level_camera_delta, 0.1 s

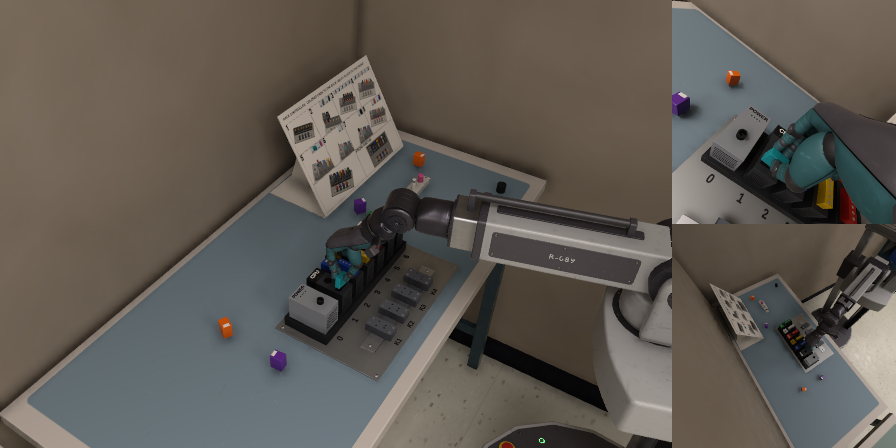R 26 1011 1014, -5 99 -10, -87 1 50, 8, tips 15 36 122, 23 59 122, 6 58 123, -8 29 66, -17 31 58. Base. Camera 1142, 1 65 76, 100 -1 0

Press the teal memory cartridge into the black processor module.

R500500500500500500492t501512496i499494499m500493497r500500497l501500499 B500500500
